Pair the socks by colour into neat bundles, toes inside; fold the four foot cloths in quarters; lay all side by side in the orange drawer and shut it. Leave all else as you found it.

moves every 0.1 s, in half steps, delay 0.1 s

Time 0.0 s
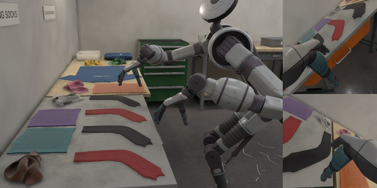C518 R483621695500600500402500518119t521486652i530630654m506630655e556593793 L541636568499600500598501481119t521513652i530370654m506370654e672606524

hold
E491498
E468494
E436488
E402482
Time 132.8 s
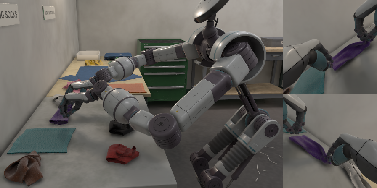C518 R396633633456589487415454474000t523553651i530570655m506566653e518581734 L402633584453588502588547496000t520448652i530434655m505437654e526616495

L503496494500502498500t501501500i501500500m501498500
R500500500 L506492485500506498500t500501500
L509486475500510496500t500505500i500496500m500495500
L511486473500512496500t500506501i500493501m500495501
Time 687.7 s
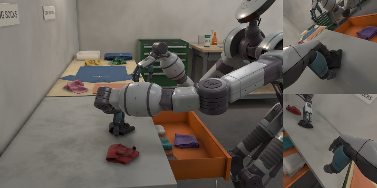C518 R505609669488599493416486447065t521515653i530601654m506601655e603643712 L474640555502599515490515402067t521485653i530398654m506398654e572578489

L514504504500476500500
L514502504500476500500e530498460
L516502504500478500500m500501500e527494461
L515502506500478500500
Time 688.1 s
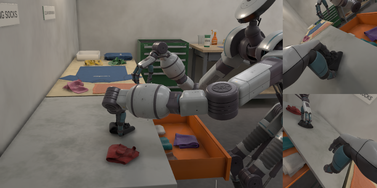C518 R505609669488599493416486447065t521515653i530601654m506601655e603643712 L477640556499599515507515401067t521485653i530398654m506398654e578578480

L515504508500478500500
L515502508500478500500
L517504510500478500500m500500501
L515504510500478500500
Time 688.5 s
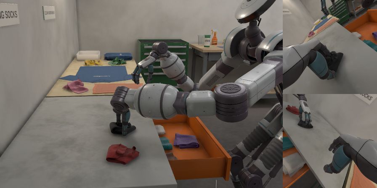C518 R505609669488599493416486447065t521515653i530601654m506601655e603643712 L480640558496599514523514404067t521485653i530398654m506399654e584578473

L515502510500478500500
L515502510500478500500
L517504510500478500500e517482478
L517504510500478500500
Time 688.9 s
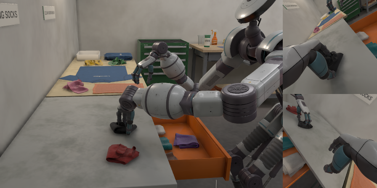C518 R505609669488599493416486447065t521515653i530601654m506601655e603643712 L483640560494599513539515409067t521485653i530398654m505399655e588575468

L515502512500478498500
L515504512500478498500
L515502512500478500500
L515504512500478500500
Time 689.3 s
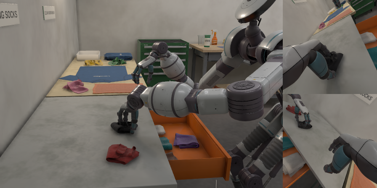C518 R505609669488599493416486447065t521515653i530601654m506601655e603643712 L486640562492599513554515417067t521485653i530398654m505398655e591571465

L515502512498478500500m501500500
L515504512498478498500e501478494
L513504512498478498500e501482496
L512504514500478500500e503492496
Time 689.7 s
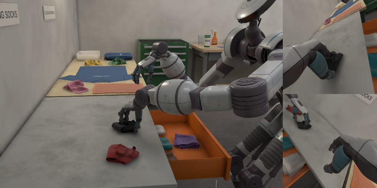C518 R505609669488599493416486447065t521515653i530601654m506601655e603643712 L489640565490599511567515427067t521485653i530398654m506398655e592567463

L512502514500478500500
L513504512498478498500
L513502512498478498500
L510502515498478500500
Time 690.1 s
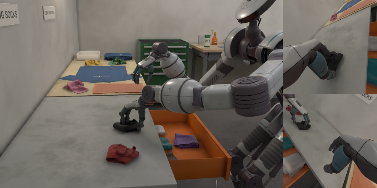C518 R505609669488599493416486447065t521515653i530601654m506601655e603643712 L492640567489599509578515439067t521485653i530398654m506398655e593569462

L510504515500478500500m500501499
L510504515500478500500
L510504515498478500500
L510502517498476500500
